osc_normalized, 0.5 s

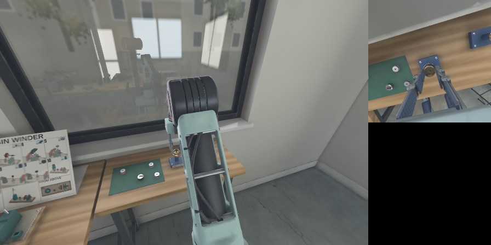R 559 -112 106, 0 0 -100, -12 -99 0, 34. Base. Camera 3 97 592, 80 -37 -48, -42 -91 0

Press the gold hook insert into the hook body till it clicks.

[0.001, -0.001, -0.028, 0.000, 0.000, 0.000, 0.65, 0.000, 0.000, 0.000]
